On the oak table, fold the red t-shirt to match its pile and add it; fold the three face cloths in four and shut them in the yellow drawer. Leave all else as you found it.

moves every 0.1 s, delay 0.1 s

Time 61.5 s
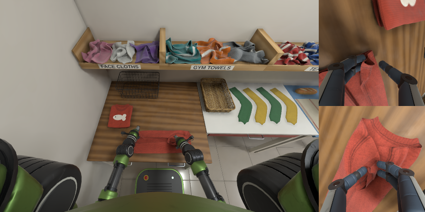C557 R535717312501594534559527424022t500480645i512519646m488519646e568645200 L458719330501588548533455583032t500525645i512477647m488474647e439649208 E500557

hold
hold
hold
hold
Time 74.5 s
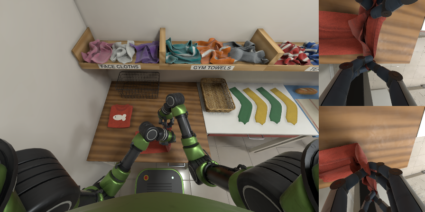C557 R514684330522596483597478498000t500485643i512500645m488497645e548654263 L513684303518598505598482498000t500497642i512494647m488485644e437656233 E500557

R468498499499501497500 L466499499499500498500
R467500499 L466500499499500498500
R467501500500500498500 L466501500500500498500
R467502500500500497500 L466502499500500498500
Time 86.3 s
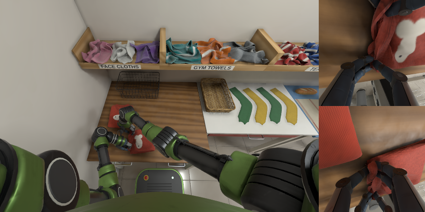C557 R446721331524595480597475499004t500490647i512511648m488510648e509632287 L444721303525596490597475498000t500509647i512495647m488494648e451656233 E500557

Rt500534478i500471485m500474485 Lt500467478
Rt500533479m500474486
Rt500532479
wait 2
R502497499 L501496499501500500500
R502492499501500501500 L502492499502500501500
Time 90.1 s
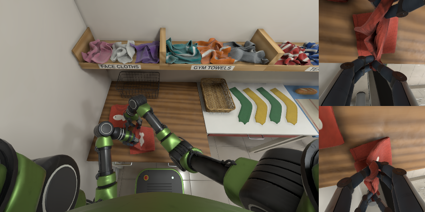C557 R462689331513598482599487498000t500493646i512510648m488509647e528647276 L460689303513599499599487498000t500507646i512496647m488494647e449653220 E500557

R526478499500500503500 L526478499501500503500
R526480498500500504500 L527480499500500504500
R527483499500500504500 L527483498500500503500
R528485498500500503500 L528485498500500503500
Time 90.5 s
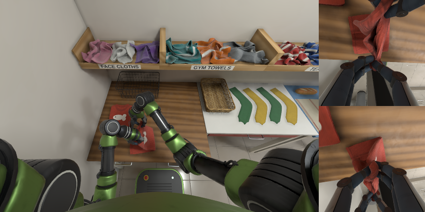C557 R471681331508598482600491498000t500493646i512510648m488509647e533649274 L468682303509600500600491498000t500507646i512496647m488494648e445654221 E500557

R529488499500500503500 L529488498500500503500
R530490498 L529490499
R530492499500500502500 L530492499500500502500
R531493498499500502500 L532493498500500502500
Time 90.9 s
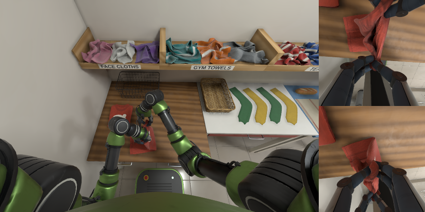C557 R481677331504598482600495498000t500493646i512510648m488509647e538651271 L478677303505600500600495498000t500507646i512496647m488494648e441655225 E500557

R533494499500500502500 L533494498
R533495499500500502500 L533494498500500502500
R533496498 L533495499
R532497498500500502500 L533496499501500502500
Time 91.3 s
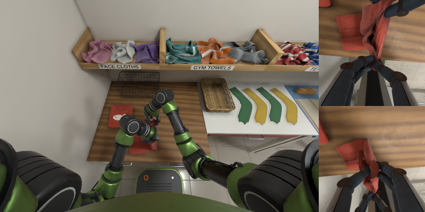C557 R491674330502598482600498497000t500493646i512510648m488509647e542652267 L488674302502600499600498498000t500507646i512496647m488494648e437655231 E500557

R532499498 L531499499
R530500499 L530501498
R529505499 L529505498
R528508499 L528509499
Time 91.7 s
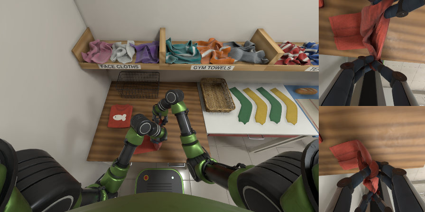C557 R502673330500598482600500497000t500493646i512510648m488509647e546653264 L499674302500600500600500498000t500507646i512496647m488494648e439655237 E500557

R528513499 L528513499
R527516498 L527516499
R525518498 L525518498
R522518498 L522518498
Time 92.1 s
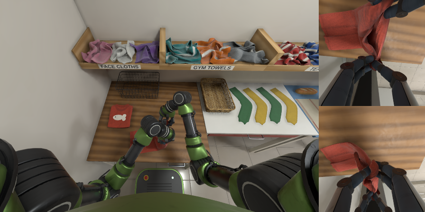C557 R512678330500598482600500498000t500493646i512510648m488509647e550655262 L510679302500600500600500499000t500507646i512496647m488494648e442657241 E500557

R518516499 L518515499
R513512499 L513512499
R507507499 L507507499
R503503499
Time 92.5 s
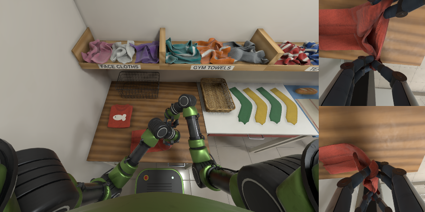C557 R519684330500598482600500498000t500493646i512510648m488509647e552655259 L517684302500600500600500498000t500507646i512496647m488494648e443657243 E500557

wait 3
L500500499
hold
R499499499 L499500499
L499500499
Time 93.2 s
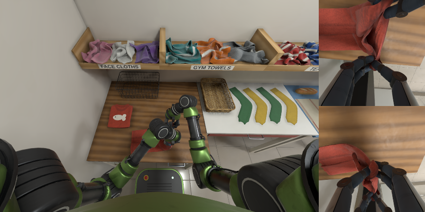C557 R520685330500598482600500498000t500493646i512510648m488509647e552655258 L518685302500600500600500499000t500507646i512496647m488494648e443657243 E500557

hold
hold
R495500500 L496501500
R491501502500499499500 L492501501500500499500
R484503503500499498500 L486503503500499498500
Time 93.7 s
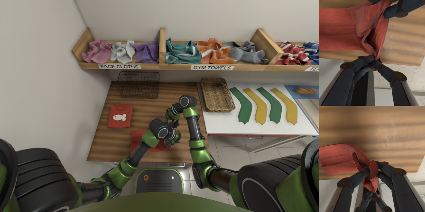C557 R520685330500598482600500498000t500493646i512510648m488509647e552655258 L517686302500600500600500499000t500507646i512496647m488494648e443657242 E500557

R480504504500498497500 L481504504500498497500
R475505504500498497500 L477505505500498496500
R472505504500498497500 L475505504500498496500
R471506503500498496500 L474506504500498496500
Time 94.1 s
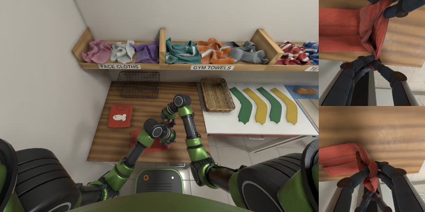C557 R512686331503598482600497499000t500493646i512510648m488509647e549654260 L510686303504600500600496499000t500507646i512496647m488494648e439655239 E500557

R471506502500498496500 L473507502500498496500
R471506501500498496500 L473507501500498496500
R471507500500499496500 L473507500500499495500
R470507499500500495500 L472507499500499495500
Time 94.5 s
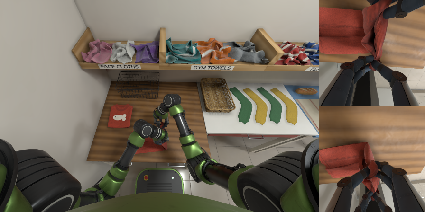C557 R502688332509598482600491502000t500493646i512510648m488509647e545653264 L501688304509600500600491502000t500507646i512496647m488494647e436655232 E500557

R471508498500500494500 L472508498500500494500
R471508498501500494500 L472508497500500494500
R471508497501500494500 L472509497500500494500
R471508496500500494500 L473509496500500494500
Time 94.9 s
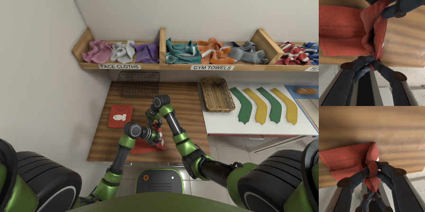C557 R493692333516597481599484503000t500493646i512510648m488509647e542652269 L492692305516599500599484503000t500507646i512496647m488494647e438654224 E500557

R472509496500500494500 L474510496500500494500
R473511496500500494500 L475511496500500494500
R474513497500500494500 L475513497500500494500
R474514497500500494500 L476515497500500494500
